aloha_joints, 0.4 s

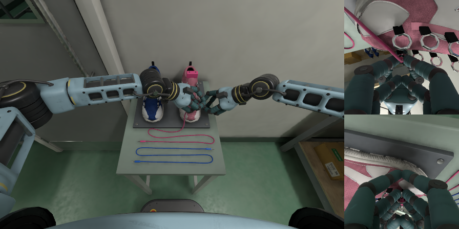R joints 91 62 -109 109 -77 35 30, 509 -140 896, 26 59 -76, -95 0 -33, 0, tips 19 -6 131, 19 7 131, -19 8 131, -19 -8 131. L joints 79 27 -94 98 -97 32 62, 499 -106 929, 19 -74 -64, 96 0 29, 2, tips 19 9 131, 19 -10 131, -19 -6 130, -19 6 130. Torso joints 683. Base. Head 0 55. Camera 141 -1 1372, 56 0 -83, 0 -100 0
[1.379, 0.475, -1.643, 1.711, -1.690, 0.558, 1.076, 0.02, 0.019, 0.009, 0.131, 0.019, -0.010, 0.131, -0.019, -0.006, 0.130, -0.019, 0.006, 0.130, 1.589, 1.084, -1.911, 1.911, -1.336, 0.603, 0.515, 0.00, 0.019, -0.006, 0.131, 0.019, 0.007, 0.131, -0.019, 0.008, 0.131, -0.019, -0.008, 0.131, 0.683, 0.000, 0.000, 0.000, 0.001, 0.959]

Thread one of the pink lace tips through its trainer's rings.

[1.380, 0.474, -1.643, 1.711, -1.691, 0.558, 1.077, 0.00, 0.019, 0.001, 0.128, 0.019, 0.002, 0.127, -0.019, 0.001, 0.127, -0.019, -0.002, 0.126, 1.589, 1.084, -1.911, 1.910, -1.336, 0.603, 0.515, 0.00, 0.019, -0.002, 0.129, 0.019, 0.002, 0.128, -0.019, 0.002, 0.129, -0.019, -0.001, 0.128, 0.683, 0.000, 0.000, 0.000, 0.001, 0.959]
